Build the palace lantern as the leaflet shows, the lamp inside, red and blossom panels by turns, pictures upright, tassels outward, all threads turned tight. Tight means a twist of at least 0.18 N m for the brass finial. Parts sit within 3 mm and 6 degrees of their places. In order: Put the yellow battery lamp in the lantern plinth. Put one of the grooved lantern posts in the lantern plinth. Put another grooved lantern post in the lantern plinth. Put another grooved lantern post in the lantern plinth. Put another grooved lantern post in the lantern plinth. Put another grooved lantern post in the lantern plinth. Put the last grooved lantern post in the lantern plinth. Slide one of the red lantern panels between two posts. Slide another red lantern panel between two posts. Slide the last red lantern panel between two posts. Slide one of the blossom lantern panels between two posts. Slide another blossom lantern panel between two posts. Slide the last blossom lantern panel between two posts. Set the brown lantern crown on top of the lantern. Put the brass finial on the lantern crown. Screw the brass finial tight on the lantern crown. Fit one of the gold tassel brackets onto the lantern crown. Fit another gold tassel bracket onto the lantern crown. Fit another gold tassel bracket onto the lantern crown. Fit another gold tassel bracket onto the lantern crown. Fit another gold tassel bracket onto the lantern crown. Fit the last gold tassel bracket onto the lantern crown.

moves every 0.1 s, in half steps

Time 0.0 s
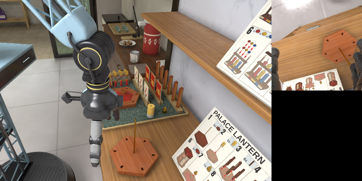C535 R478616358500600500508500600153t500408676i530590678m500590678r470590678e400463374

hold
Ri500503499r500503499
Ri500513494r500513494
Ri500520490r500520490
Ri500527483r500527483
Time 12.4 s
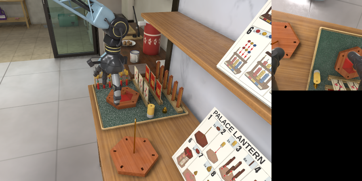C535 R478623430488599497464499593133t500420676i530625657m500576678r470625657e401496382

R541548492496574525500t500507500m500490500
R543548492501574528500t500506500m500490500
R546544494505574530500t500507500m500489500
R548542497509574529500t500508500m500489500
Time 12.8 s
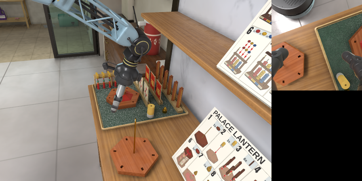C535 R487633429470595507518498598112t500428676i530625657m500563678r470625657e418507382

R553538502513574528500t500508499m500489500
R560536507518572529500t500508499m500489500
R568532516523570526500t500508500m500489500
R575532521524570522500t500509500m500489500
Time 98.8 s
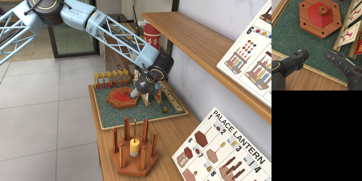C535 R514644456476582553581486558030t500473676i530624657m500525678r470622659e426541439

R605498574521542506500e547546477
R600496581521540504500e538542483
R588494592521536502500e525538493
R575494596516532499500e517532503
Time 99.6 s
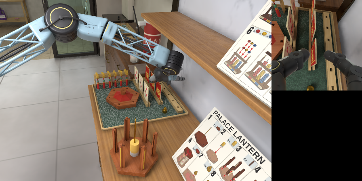C535 R542643489498573568596483522030t500473676i530624657m500525678r470622659e434556441

R501516516488502492500
hold
R500502500498500498500
R498500502
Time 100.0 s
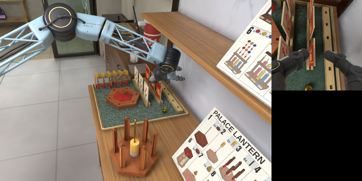C535 R543645491501577564596481522030t500473676i530624657m500525678r470622659e432556444

hold
R500502500t500502500m500498500r500503497
R500514500492500499500t500501500m500499500
R502528502481502497500t500507498i500497502m500490497r500501499
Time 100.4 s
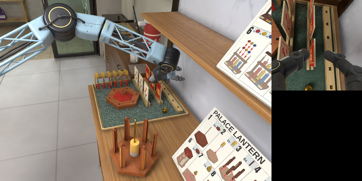C535 R542646491501578562596481522028t500474676i530624657m500524678r470622660e431557445

R501542506471502497500t500501500i500501500m500499500r500503497
R501546506467504498500t500503499i500501500m500496499r500503497
R501546508467504498500t500509497i500496504m500488496r500500499
R501540508471502497500t500500501i500499500m500499500r500504496
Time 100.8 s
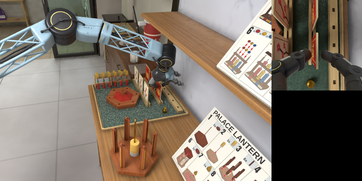C535 R543655492504590544596484524016t500478674i530624658m500517676r470620661e429563452

R499536506473502499500t500504499i500498502m500494498r500502498
R499532504477502498500t500496502i500505496m500508503r500505496e491540528
R499518504486500499500i500505496r500505496
Ri500504496
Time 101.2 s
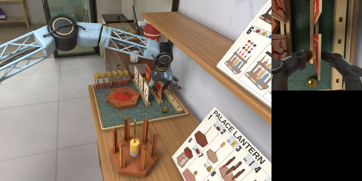C535 R543662493505595530596487525018t500478675i530623659m500519677r470621660e427571457

Ri500502498r500504496
Rr500502498
R500502502t500502500m500499500
R498504502t500505500m500495500
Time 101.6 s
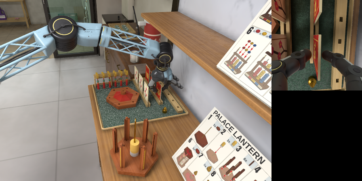C535 R543662493505595530596487525021t500477676i530625657m500521678r470624657e427571457

R500506500
R500506498t500505500m500495500
Rt500505500m500495500
R500500500t500505500m500495500
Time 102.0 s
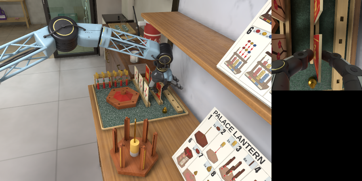C535 R543663493505595530596487525009t500483676i530625657m500515678r470624657e427571457

Rt500505500m500495500
Rt500505500m500495500
Rt500505500m500495500
Rt500504498i500499501m500492497r500499501
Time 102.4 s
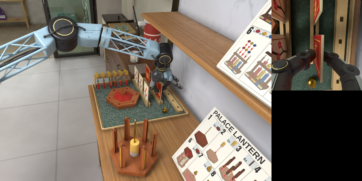C535 R543663493505595530596487525001t500487676i530625657m500511679r470624657e427571457

R500498498t500514493i500494505m500477488r500494505
R496482499501500496500t500523487i500493506m500464477r500493506
R491464496504500491500t500525485i500492506m500461474r500492506
R488458488506502491500t500526486i500492506m500461475r500492506
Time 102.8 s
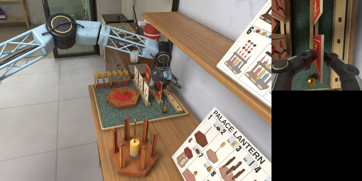C535 R542659493508595531596484525000t500489675i530618663m500509677r470618663e425567458

R489466472511504494500t500525486i500492506r500492506
R492472445519508503500i500492505r500492505e494448479
R489470419528510507500i500492505r500492505e510442457
R486468391535512512500i500492505r500492505e521434435
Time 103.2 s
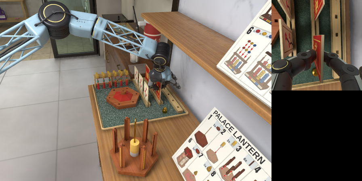C535 R540653482510590543597481518000t500489675i530608670m500509677r470607670e423555454

R482464377539514511500i500492505r500492505e528430420
R476458370537512512500i500492504r500493504e527432414
R470454371532506508500e525442414
R465448376520498507500i500496502e513448428
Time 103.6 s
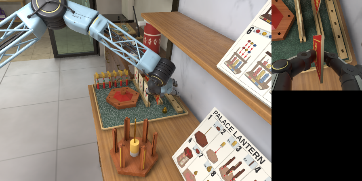C535 R535644457509577563599484505000t500489675i530598675m500509677r470599675e427541438

R459442386503490506500i500496501r500498501e500452447
R452432403482480501500e479450475
R448428414465470498500e462454501
R454422415458464495500e459460510
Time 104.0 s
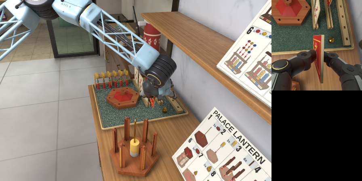C535 R525632435502582557597485518000t500489675i530594676m500509677r470598675e423530431

R467420408460462493500e468466504
R479428410468460494500e484476491
R484444422475452494500e499488484
R481464440481438495500e503494485
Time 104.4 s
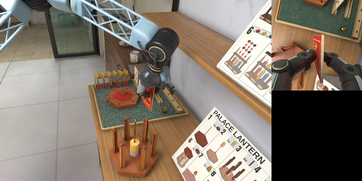C535 R520617417494593537587486548000t500489675i530594676m500509677r470598676e418524430

R474480456482424493500e501494492
R467494474486416490500e490490500
R463500484488416492500e483486505
R468504490491426494500e481484506
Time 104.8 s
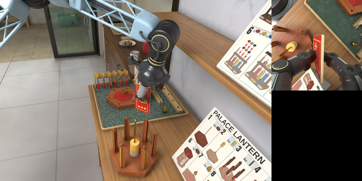C535 R513615410484596521546488588000t500489675i530594676m500509677r470598676e416521429

R474506493495438493500e481486506
R483514495497458494500
R489518496497476496500
R496514499498488500500
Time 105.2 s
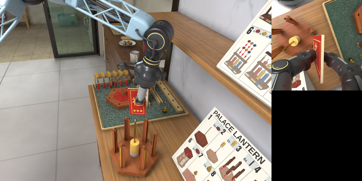C535 R509618409483598513515489598000t500489675i530594676m500509677r470598676e413519430

R498506500
hold
hold
R497502496
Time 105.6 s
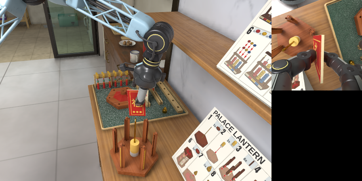C535 R508619409482598513513490599000t500489675i530594676m500509677r470598676e414519430

R497506492504500499500
R497508494
R499508496
R500512500
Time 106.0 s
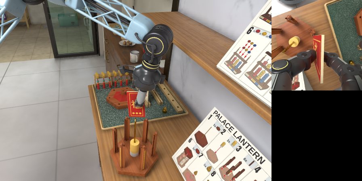C535 R508621408482597514513488598000t500489675i530594676m500509677r470598676e414519429

R500516500
R500516498
R500514500
R498510500
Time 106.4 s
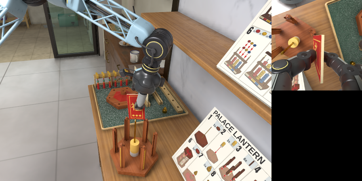C535 R508624408482597514513488598000t500489675i530594676m500509677r470598676e415520429

R498506500
R500508500500500502500
R504514499501500506500
R508520501500500510500
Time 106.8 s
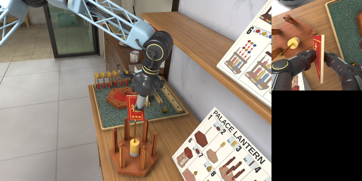C535 R508626408480597514513488598000t500489675i530594676m500509677r470598676e417521429

R510520500500500512500
R508512499501500508500e524526500
R502506498
hold
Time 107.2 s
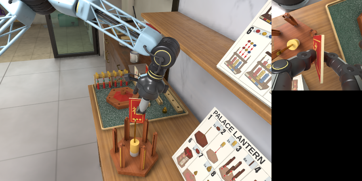C535 R509629407475596515514488598000t500489675i530594676m500509677r470598676e421526429

hold
R500516500
R500536500500500502500
R500558500
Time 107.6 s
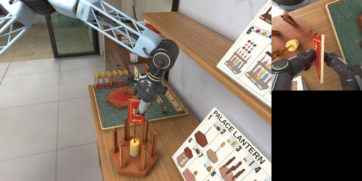C535 R509632408474595515514488598000t500489675i530594676m500509677r470598676e422528429

R502570500e522532510
R500576500e523536512
R500578500e522536510
R500568500e520530507
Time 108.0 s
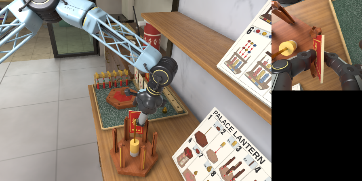C535 R509648408474595515514488598000t500489675i530594676m500509677r470598676e427535431

R500556500e515524505
R500540502e511518504
R500530500e507514505
R500514500
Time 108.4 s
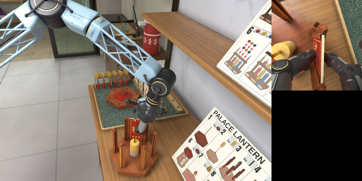C535 R510657408474595515514488598000t500489675i530594676m500509677r470598676e430539432

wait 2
R500502500t500513494m500478489
R500500500t500499500m500499500
R498498502m500501500
hold
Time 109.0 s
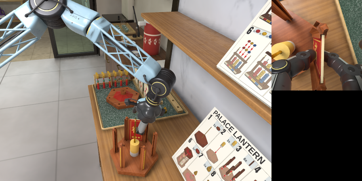C535 R510657408474595515514488598001t500487675i530594676m500512678r470598676e430539432

Rt500500499
Rt500499500i500502499m500500499r500502499
R500496500t500495500i500506498m500504500r500505497
R502490500t500489501i500517491m500510500r500515491
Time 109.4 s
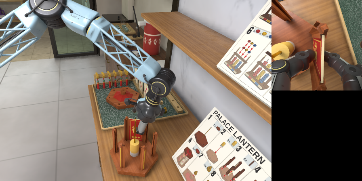C535 R509657408474595515514488598007t500485675i530599674m500514678r470601674e430539432

R506474499499500496500t500489500i500520489r500516490
R508456499499500492500t500493500i500519488r500516489
R512436498498500490500t500497500i500513490m500502500r500513490e473464499
R514426497498500490500i500508493r500509492e469462500
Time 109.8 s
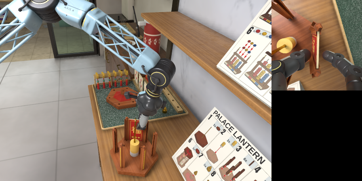C535 R512647408479597514513488598023t500476675i530620661m500522678r470620661e426534432

R515426503500504490500i500504496r500506495e469462498
R510432510501508492500e470466501
R500452531500520500500
R489474551501534508500
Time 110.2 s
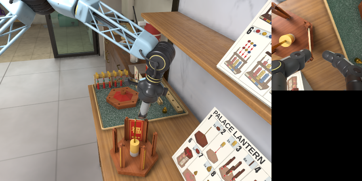C535 R513634412484597516523488597023t500476675i530620662m500522678r470625657e420527432

R480488577507548515500
R475492596512558522500e488504521
R475498608519562527500e495508515
R482506615525562528500e499508508
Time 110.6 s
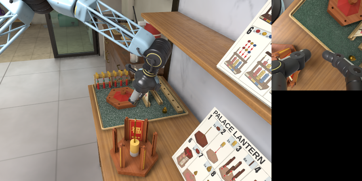C535 R508633433479592533562486577023t500476675i530620661m500522678r470625657e417528436

R493508617529558525500e505508503
R504510621530552521500e507512505
R517514627528544517500e508518511
R530516629525538512500e507522517
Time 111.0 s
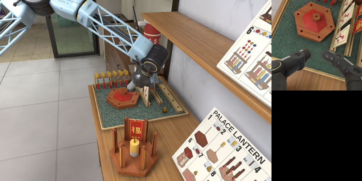C535 R510635459482581556587486548023t500476675i530620661m500522678r470625657e418530438

R540518629521534506500e508526521
R544518630519530503500e507532525
R550518629514526501500e509538527
R554516628514524499500e511544528
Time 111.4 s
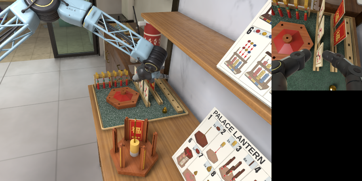C535 R518638483491574566594485530023t500476675i530620661m500522678r470625657e420537444

R559514623512520500500e517550525
R564514616510514498500e524562522
R563514600505508495500e528564517
R558514581499504494500e525562514
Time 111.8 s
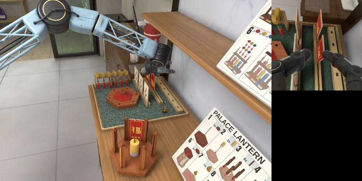C535 R532641509497571570597484520023t500476675i530620661m500522678r470625657e425550448

R536516554490502492500e512548520
R518524533484500489500
R505518515488500490500
R503506504
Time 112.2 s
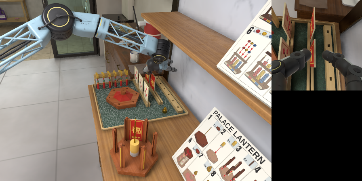C535 R535645515501577564596481522023t500476675i530620661m500522678r470625657e426558452

hold
hold
hold
hold
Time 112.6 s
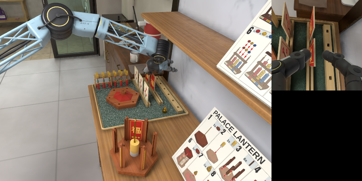C535 R535645515501577564596480522023t500476675i530620661m500522678r470625657e425558453

R501514504497500505500
R502528510496502509500
R502536512496502513500
R500530510498502511500
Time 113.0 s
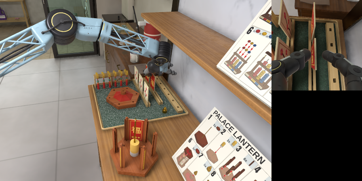C535 R536650517497578562597487521023t500476675i530620661m500522678r470625657e428563452

R501518504499500506500
hold
hold
R498500500
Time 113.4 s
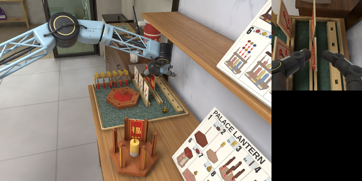C535 R536652517495578562597489521023t500476675i530620661m500522678r470625657e430566452

hold
hold
R500502500t500502500m500497500
R500506502t500504500m500496500
Rm500496500
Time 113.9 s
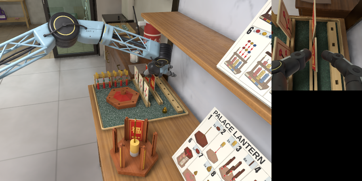C535 R536653518495578562597489521019t500478675i530620661m500520678r470625657e430566452

Rt500504500m500496500
Rt500504500m500496500
Rt500504500m500496500
Rt500504500m500496500
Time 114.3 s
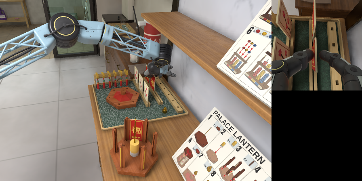C535 R536653518495578562597489521010t500482675i530620661m500515678r470625657e430566452

Rt500504500m500496500
Rt500504500m500496500
R498498500t500504500m500495500
R494484499501500496500t500504500m500495500
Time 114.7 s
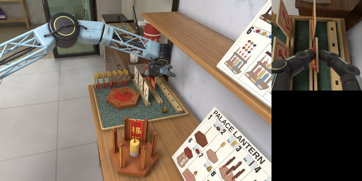C535 R535653518495578562597489521002t500486676i530620661m500511678r470625657e430566452

R489468496502502491500t500504498m500492496r500499501
R486454488507504493500t500514493i500501499m500477487r500495504e465446508
R489452476509510496500t500523487i500498502m500465477r500493506
R496450456516520501500t500525486i500494504m500463476r500492506
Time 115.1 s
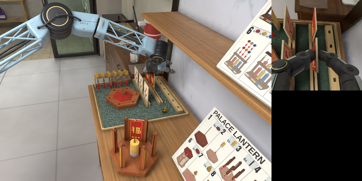C535 R533645515501575566597484517000t500488675i530618663m500509677r470620661e424556453

R497442438523528504500t500525486i500494505m500462476r500492506
R493430420530536507500i500493505r500492506e468404461
R490424412531542504500t500524487i500492505r500492505e458398459
R485422407527546503500r500492505e444394459
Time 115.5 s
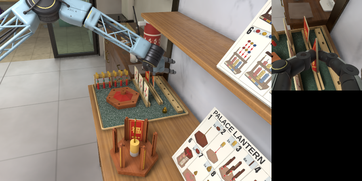C535 R533631500518561577598486489000t500489674i530609669m500509677r470611668e417536446

R480422404522548500500i500494503r500492505e434396461
R478424402514550499500i500494503r500492505e422398463
R474426401506552501500i500493504r500492505e410402466
R470428402498554502500i500493503r500494503e397406468
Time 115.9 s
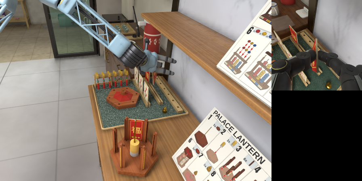C535 R529615479545552573588489453000t500488674i530601673m500509677r470601674e401515437

R465432407491552506500
R465442419484548511500i500496501
R467452431480542514500i500498501r500498501
R471462440480538514500
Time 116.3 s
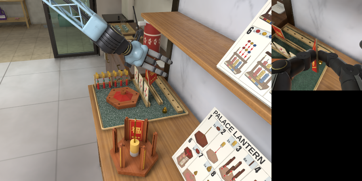C535 R522603461563560549567489427000t500489674i530595676m500509677r470597676e381499429

R475468452482532513500
R483474460486526513500e452488507
R484480466488524512500e456504535
R484482468488524512500
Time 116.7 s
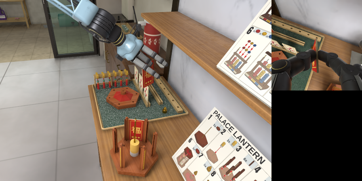C535 R517599451565570530552488416000t500488674i530595676m500509677r470596676e370494428

R481478465488526514500
R479480453489532516500
R476482449489538516500
R473482444489542516500
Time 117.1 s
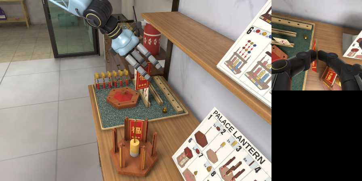C535 R512595441561578512534488407000t500488674i530595676m500509677r470595676e361500442

R470484434491550518500
R468486425495556517500
R466492417496564513500e502594599
R465500411498570511500e515600595
